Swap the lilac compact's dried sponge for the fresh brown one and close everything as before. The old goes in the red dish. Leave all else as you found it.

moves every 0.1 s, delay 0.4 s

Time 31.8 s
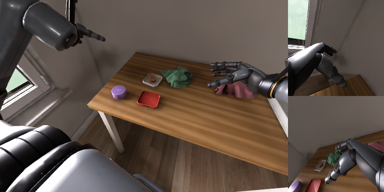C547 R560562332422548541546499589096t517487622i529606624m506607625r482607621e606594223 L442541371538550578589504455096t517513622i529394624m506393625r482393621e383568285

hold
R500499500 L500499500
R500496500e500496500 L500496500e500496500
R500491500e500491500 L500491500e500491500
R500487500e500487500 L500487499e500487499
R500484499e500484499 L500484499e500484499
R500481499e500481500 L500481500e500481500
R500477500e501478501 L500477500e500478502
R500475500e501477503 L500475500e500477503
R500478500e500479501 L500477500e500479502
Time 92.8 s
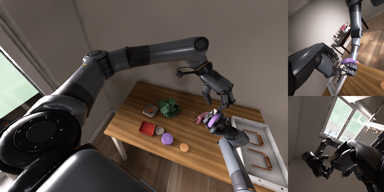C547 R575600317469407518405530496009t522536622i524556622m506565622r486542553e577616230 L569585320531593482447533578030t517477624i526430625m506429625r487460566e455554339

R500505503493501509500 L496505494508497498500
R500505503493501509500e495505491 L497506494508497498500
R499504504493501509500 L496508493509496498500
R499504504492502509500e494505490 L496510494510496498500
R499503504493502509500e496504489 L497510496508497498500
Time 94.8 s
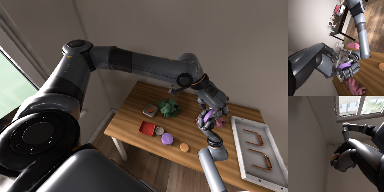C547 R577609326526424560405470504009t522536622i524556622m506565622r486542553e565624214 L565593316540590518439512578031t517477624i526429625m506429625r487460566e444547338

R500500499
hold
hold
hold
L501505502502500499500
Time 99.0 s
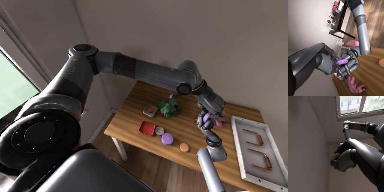C547 R577609326527426561405469505007t523536622i524554621m506565622r486542553e565625213 L567600318541589521438510578010t517463623i525437625m506437624r487460561e446550339

Lt500501500i500499500m500499500
Lt500501500i500498500m500498500
Lt500502499i500498499m500498499
Lt500502499i500498499m500498499
Rt501540476i499488494m500477491 Lt500504500i500496500m500497500
Rt500534482i499491496m500480493r500502503 Li500497500
Rt499532484i499492497m500481494 Lt500505501i500499500m500499501r500500502
L500501499m500501500r500500504
L501501499t500504500i500502500m500502500r500500505
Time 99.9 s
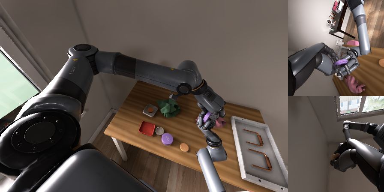C547 R577609326527426561405469505007t523536622i524554621m506565622r486542553e565625213 L567600318541589521438510578017t516466623i525433625m506433624r487460560e446550339

L501502499r500500504
hold
hold
Lr500500501
hold
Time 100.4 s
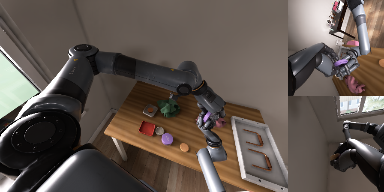C547 R577609326527426561405469504008t523536622i524555622m506565622r486542553e565625213 L568600318541589521438510578023t516472623i525433625m506433624r487460565e447550339

hold
Lt500497500i499506499m500504500
Lt500496500m500505500
Li499506500m500505500
Rt500534482i499490495m500480493r500501504 Lt501500500i500501500m500501500
Rt501538478i499487494m500477491 Lt501495499i500503499m500502499r500500499
Rt502542474i499485492m500475489 Lt502489497i500505498m500505498r500500497
Rt502544472i499484492m500474489 Lt502483495i499509497m500508496
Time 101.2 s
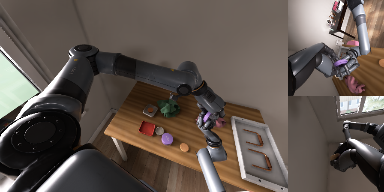C547 R577609326527426561405469505008t523536622i524555622m506565622r486542553e565625214 L568600318541589521438510578018t516471623i525437625m506436625r487460567e447551339

Lr500500497
Lt501487496i499510497m500509496r500500497
L500500500m500508497r500500497
Lr500500497
Lr500500497
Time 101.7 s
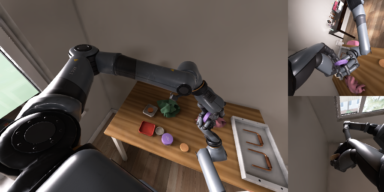C547 R577609326527426561405469505007t523536622i524554621m506565622r486542553e565625213 L568600318541589521438510578010t517465622i525438624m506438624r487460564e447550339

hold
Lr500499498
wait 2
Rt502542475i499487494m500476490r500501503 Lr500499499
Rt501536480i499490495m500479492
Rt499530485i499493497m500482494r500502502
Rt498524490i500497499m500485496 Lr500499499
Rt497517494i500499500m500489498
Rt496513496i500501500m500490499r500501503
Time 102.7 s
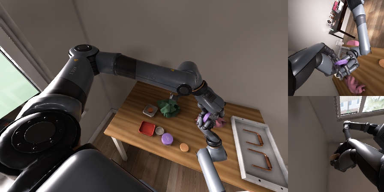C547 R577609326527426561405469505007t523536622i524554621m506565622r486542553e565625214 L568600317541589521438510578010t517465622i525439624m506438624r487458557e447551339

Rt496511497i500501500m500491499
Rt497510497i500501500m500492499
Rt498510497i500501500m500495499r500501504
Rt499506498m500502499r500500502
hold
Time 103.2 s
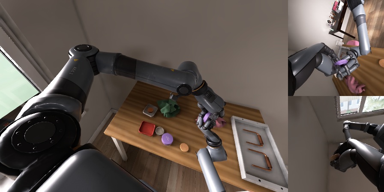C547 R577609326527426561405469505012t521534623i525558623m506565623r486542552e565625214 L568600318541589521438510578010t517465622i525439624m506438624r486457557e447550339

Rm500502499r500501502
Rm500503500
hold
Rm500504502r500500501
hold
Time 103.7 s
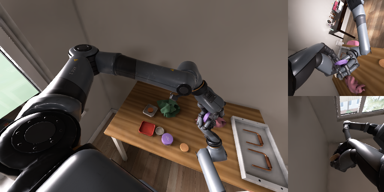C547 R577610326527426561405469505014t521534623i525561623m506567622r486542553e565625214 L567600318541589521438510578010t517465622i525439624m506439624r486457557e447550339

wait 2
L500499499
L500497499
L500496499
L500495499
L499495499
L499495499
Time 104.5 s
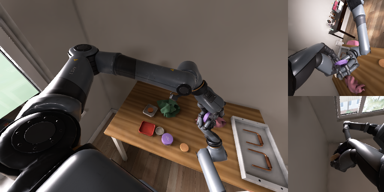C547 R577609326527425561405469504015t521534623i525561623m506570623r486542554e565625214 L567600318540589522438509578010t518465622i525439624m506439624r486457557e446550339

L499497500t500489496m500505499
L500499500t500499500i500502500m500501500
Lt500499500r500500501
Lt501498500m500502500
Lt501496499i500502499m500502499
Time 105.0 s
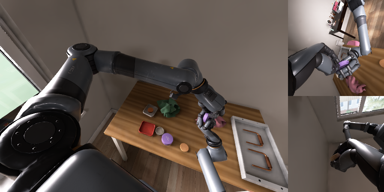C547 R577609326527426561405469504016t521534623i525561623m506573624r486542554e565625214 L567598317541589522438510578000t518457620i524445623m506444622r486457557e446549339

Rt500506499 Lt501495498i500503499
Rt500506498i500498500m500503500 Lt501494498m500502499
Li500504499m500503499
Lr500500499
Rt499505499i500498500m500503500 Lt501494497
hold
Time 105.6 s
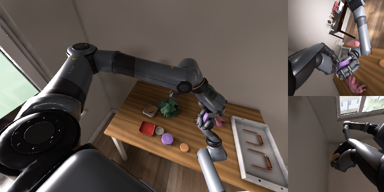C547 R577609326527426561405469504016t520535623i525561623m506573624r486542554e565625214 L567597317541589521438510578000t517457620i524445623m506445622r486457557e446549339

Rm500502500
Rt499505498i500498500m500502499
hold
hold
hold
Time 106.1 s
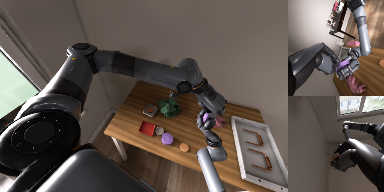C547 R577609326527426561405469504018t520536623i525562624m506578624r486542554e565625214 L567597317541589521438510578000t517457620i524446623m506445623r486457557e446549339

hold
Rt497493502i500495500m500502502r500498513
hold
Ri499494499
Ri499493499 Lm500503498
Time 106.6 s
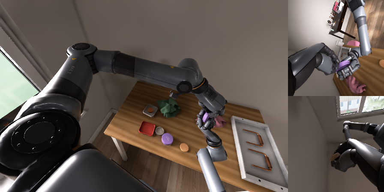C547 R577609326527426561405469504018t520536622i525562625m506580623r486542554e565625214 L567597317541589521438510578000t517457620i524446623m506445623r486457557e446549339

Ri499494500r500501501 Lt502492498i500505498m500503499
Ri500495500 Lm500503499
Ri499493500 Lt500505504i500500502m500500503r500503510
Ri499492499 Lt500504504m500500503
Rt500508498i500495498m500496499 Lt500503503i500502501m500501502
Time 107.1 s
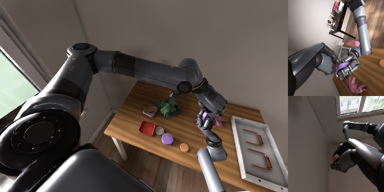C547 R577609326527426561405469504025t517528624i524556625m506583625r487540566e565625214 L567598317541589521438510578000t517456620i524446623m506447622r486457557e446549339

Rt501516496i499492497m500493499r500500497 Lm500499500
Rt501519494i499492496m500491498 Lt500496499i500504499m500502499
Rt501516496i500495498m500494499r500500497 L497495499t500503499i500497500m500495500
Ri500495498r500500497 L495490498t500519501i502482502m500481502
Rm500497500r500500497 L494486497t500530501i503471501m500474501
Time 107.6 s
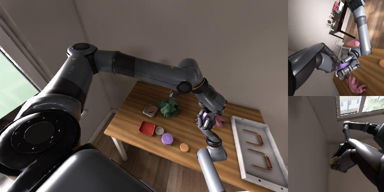C547 R577609326527426561405469505019t517529624i524549624m506581624r487540566e565625214 L567598317541589521438510578000t517460624i524446625m506447625r487460566e446549339

L494486496t500529500i502477500m500473500
Rm500496500r500500497 L494487496t500518499i502483498
L495488497
L497492498e496493499
Rt502516496i500495498r500501498 L499497499
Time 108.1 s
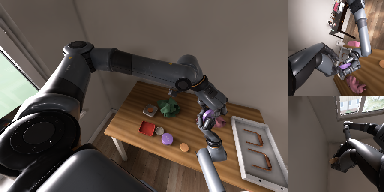C547 R577609326527426561405469504016t517530624i524548624m506577623r487540561e565625214 L565593316541589521438510578044t517484625i526423626m506424626r487460566e444547338

hold
hold
Rr500501499
hold
L499499500
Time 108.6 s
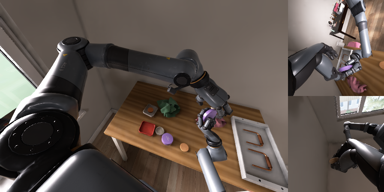C547 R577609326527426561405469504016t517530624i524548624m506576624r487541558e565625213 L563589315541589522438510578060t517492624i527415625m506415625r487460566e442544338

L492492502499497500500
L484484505498494501500
L475479510496491502500
L469479516495489502500
R500502503498499503500t501517496m500497500r500501499 L467495523495487503500
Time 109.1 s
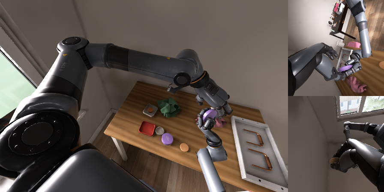C547 R577609326527426561405469505015t517530624i524548624m506576624r487542557e564625213 L562588316540589522437510577060t517492624i527415625m506415625r487460566e440544337

R502505506495499506500i500494498 L469514529494485504500e470496487
R505508510492498510500e501500498 L472528532494484504500e475499488
R507510513490497513500m500496499e504499497 L474533533494485503500
R507511514489497514500e501500498 L475535532494486503500
R506511513488497515500m500496500e497501498 L475535532495485504500
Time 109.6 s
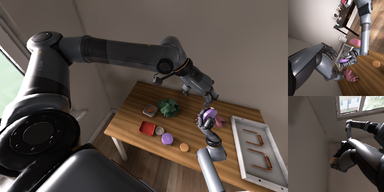C547 R577610327530429564406465505015t517530624i524548624m506575624r486543556e564625214 L546584326531592522421513560060t517492624i527415625m506415625r487460566e424539332

R505512513488497515500t501517495i499492497e499501497 L474535533495485504500
R504512512489497515500e503500498 L474535533495485503500
R504512512490497515500e501500498 L474535533495485503500
R504512511490497515500 L475535532495486503500
R502513510490496515500 L475534532495486504500
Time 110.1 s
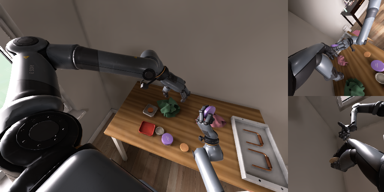C547 R581617335541453578418443509014t517531624i524549624m506575624r486543556e565625213 L532603344520596518407513534060t517492624i527415625m506415625r487460566e415541327

R502513510490496515500 L475534532495485504500
R501513509491497515500 L476535531495485503500
R500513508491497515500 L477536530495486503500
R500514507491496515500 L480537528495487503500
R499514507492496516500 L484539525496488503500
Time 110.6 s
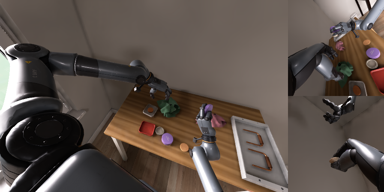C547 R583625341545481587436425516014t517531624i524549624m506575624r486543556e564625212 L518622362509599512401509506060t517492624i527415625m506415625r487460566e413546326

R498514507492497516500 L490541520497490502500e511517507
R497514507492497516500 L495542516497492502500e515519508
R496514506492496516500 L499543512498493502500e517522508
R495513505492496517500 L502543509499494501500
R494513504492496517500 L503536506499495501500
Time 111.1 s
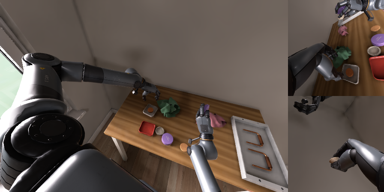C547 R583634346541508591459412526014t517531624i524549624m506575624r486543556e560626212 L509643376503600504402503482060t517492624i527415625m506415625r487460566e416554328

R493512504493497516500 L502527504499497501500
R493513503493497516500 L502514502
R492513503493497516500 L501505501501499500500
R491512502493496516500
R490512502493496516500
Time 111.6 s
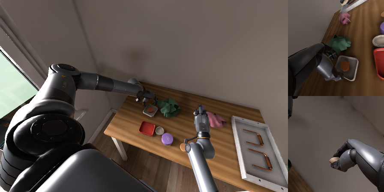C547 R579642349529532590486408537014t517531624i524549624m506575624r486543556e557626212 L509663380500600499404500472060t517492624i527415625m506415625r487460566e425566331

R490511502494497517500
R489511502494497517500
R488511502493497517500
R487510501493497517500
R486509500493497516500
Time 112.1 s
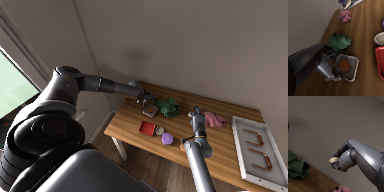C547 R574650350510549587511413548014t517531624i524549624m506575624r486543556e553626213 L510665380500600500404500472060t517492624i527415625m506415625r487460566e425567331

R486508500494497516500
R486508500494497516500
R485508500493496516500
R484507499493496517500e490499502
R484506499493497517500e492499502
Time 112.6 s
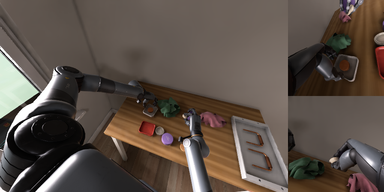C547 R566656351488558580534426559014t517531624i524549624m506575624r486543556e547627214 L510664380500600500404500472060t517492624i527415625m506415625r487460566e426567331

R484505498493497517500e494499502
R483504498493497516500e495499501
R483504498493497516500e497499501
R482504498493497517500
R481502498494497517500e502501500
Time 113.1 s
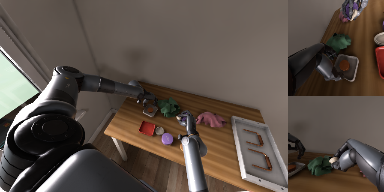C547 R556660350464560571550448569014t516531624i524549624m506575624r486543556e543626215 L510665380500600500404500472060t517492624i527415625m506415625r487460566e426567331

R481502497493496516500e507501498
R481502496493496516500t502518495m500496499e508501499
R482502497493497516500t502517495e509500499
R485502497495498513500e509500500
R490502498496498509500m500497500e508500500
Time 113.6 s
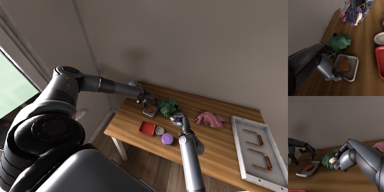C547 R546662348442554561558475578014t516531624i524549624m506575624r486543556e543626215 L510665380500600500404500472060t517492624i527415625m506415625r487460566e426567331

R495501499498499505500e507501500
Re506500500
hold
R500500500
hold
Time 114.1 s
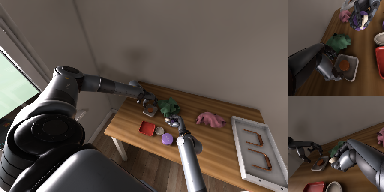C547 R538662347429545554558494581014t517531624i524549624m506574623r486543556e547627215 L510665380500600500404500472060t517492624i527415625m506415625r487460566e426567331

hold
R500505499
R500511499
R500514500
R500513500
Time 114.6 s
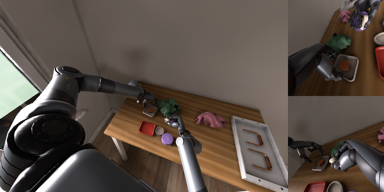C547 R538663347429545554558494581014t517531624i524549624m506575624r486543556e548627215 L510665380500600500404500472060t517492624i527415625m506415625r487460566e426567331

R501510500
R501507499
R500506499
R499505500
hold
